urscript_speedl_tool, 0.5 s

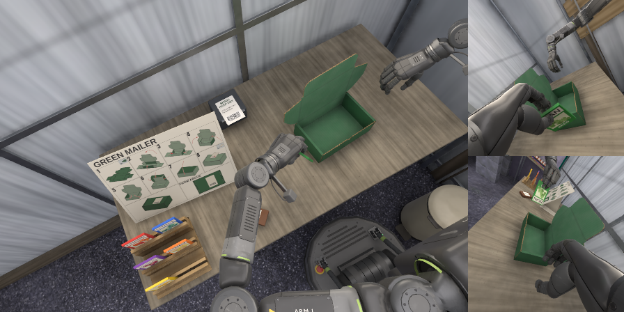R 451 841 574, -7 100 -2, -98 -7 -19, 42, tips 15 19 125, 21 75 125, 4 75 125, -12 76 121, -27 78 109. L 107 804 342, 35 88 31, -58 46 -67, 2, tips 15 -36 124, 24 -54 125, 6 -54 125, -10 -43 56, -22 -42 51. Base. Camera 1008, -11 92 39, 99 11 0

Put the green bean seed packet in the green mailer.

speedl(in_tool([-0.002, -0.001, 0.001, 0.00, 0.00, 0.00]), a=5) # right
rq_move(143) # right
set_thumb([0.000, 0.000, 0.000]) # right
set_index([0.000, 0.000, 0.000]) # right
set_middle([0.000, 0.000, 0.000]) # right
set_ring([0.000, 0.000, 0.000]) # right
set_little([0.000, 0.000, 0.000]) # right
speedl(in_tool([-0.044, -0.175, 0.146, 0.12, 0.16, 0.43]), a=5) # left
rq_move(255) # left
set_thumb([0.000, 0.000, 0.000]) # left
set_index([0.000, 0.000, 0.000]) # left
set_middle([0.000, 0.000, 0.000]) # left
set_ring([0.000, 0.000, 0.000]) # left
set_little([0.000, 0.000, 0.000]) # left
set_base([0.000, 0.000, 0.000])
